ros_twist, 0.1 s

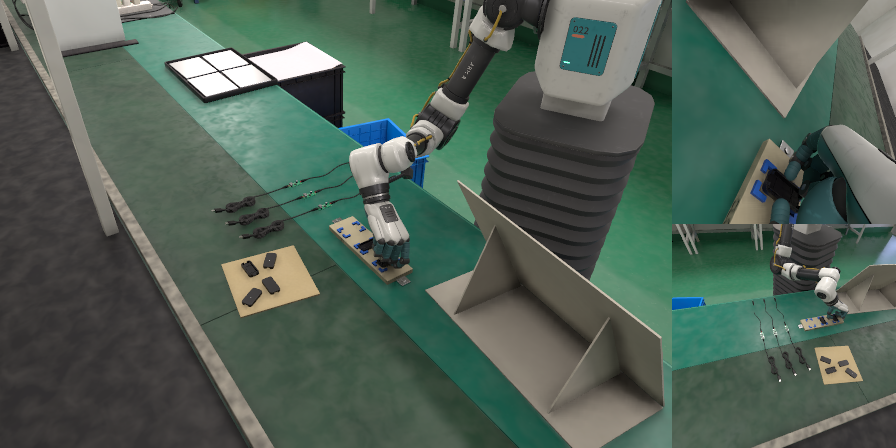R 453 -249 14, 20 -6 -98, 45 89 4, 9, tips 17 30 106, 18 65 107, 6 44 68, -10 41 60, -22 40 54. Base. Camera 1271 106 810, -68 -40 -61, -50 86 -1

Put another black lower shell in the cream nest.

twist: {linear: {x: 0.002, y: 0.000, z: -0.013}, angular: {x: 0.00, y: 0.00, z: 0.00}}
gripper: {position: 0.000}
thumb: {thumb_x: 0.000, thumb_y: 0.000, thumb_z: 0.000}
index: {index_x: 0.000, index_y: 0.000, index_z: 0.000}
middle: {middle_x: 0.000, middle_y: 0.000, middle_z: 0.000}
ring: {ring_x: 0.000, ring_y: 0.000, ring_z: 0.000}
little: {little_x: 0.000, little_y: 0.000, little_z: 0.000}
cmd_vel: {linear: {x: 0.000, y: 0.000}, angular: {z: 0.00}}
